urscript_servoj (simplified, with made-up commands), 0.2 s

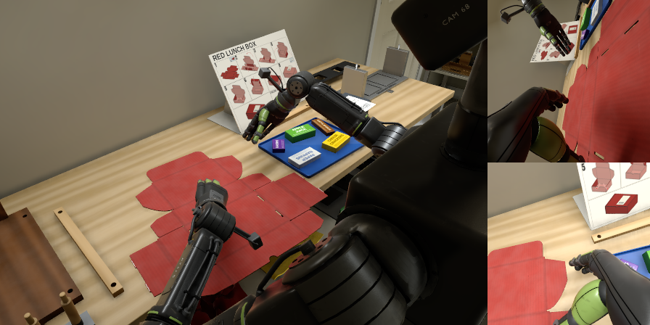R joints 46 28 -22 79 47 -79 66, 625 -205 909, 4 70 -71, 80 -45 -40, 96, tips 15 -12 123, 21 106 124, 4 106 125, -13 107 122, -28 104 102. L joints 35 39 -57 118 11 -48 6, 505 70 866, 62 6 -78, -46 84 -30, 96, tips 15 12 123, 21 -105 124, 4 -106 125, -13 -107 122, -28 -104 102. Torso joints 401. Base. Camera -58 435 1482, 61 -54 -58, -68 -73 -3
right: servoj([0.7983, 0.4929, -0.3901, 1.3869, 0.8276, -1.3835, 1.1606])
right: rq_move(0)
right: set_thumb([0.015, -0.012, 0.123])
right: set_index([0.021, 0.106, 0.124])
right: set_middle([0.004, 0.106, 0.125])
right: set_ring([-0.013, 0.107, 0.122])
right: set_little([-0.028, 0.104, 0.102])
left: servoj([0.6063, 0.6748, -0.9971, 2.0523, 0.1958, -0.8436, 0.1128])
left: rq_move(0)
left: set_thumb([0.015, 0.012, 0.123])
left: set_index([0.021, -0.105, 0.124])
left: set_middle([0.004, -0.106, 0.125])
left: set_ring([-0.013, -0.107, 0.122])
left: set_little([-0.028, -0.104, 0.102])
set_torso([0.401])
set_base([0.000, 0.000, 0.0000])

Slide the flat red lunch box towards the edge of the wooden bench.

right: servoj([0.7726, 0.5327, -0.4398, 1.4591, 0.7984, -1.3198, 1.0874])
right: set_middle([0.004, 0.107, 0.125])
right: set_ring([-0.012, 0.107, 0.121])
right: set_little([-0.028, 0.104, 0.103])
left: servoj([0.6106, 0.6749, -0.9486, 2.0058, 0.2324, -0.8412, 0.1783])
set_base([0.000, 0.000, -0.0003])
